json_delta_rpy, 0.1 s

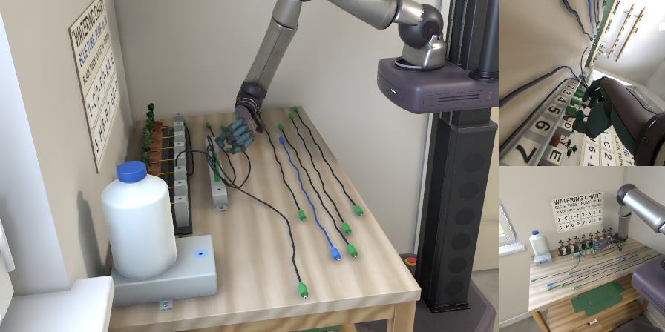R 622 96 924, 82 42 -38, -46 89 -1, 11, tips 18 28 106, 17 66 108, 6 43 74, -10 40 66, -21 39 59. Base. Camera 682 1354 1493, -9 -89 -44, -99 13 -5

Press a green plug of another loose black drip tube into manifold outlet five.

{"arm": {"position": {"x": -10.0, "y": -22.1, "z": 8.9}, "rotation": {"roll": -3.1, "pitch": 5.3, "yaw": -0.1}}}
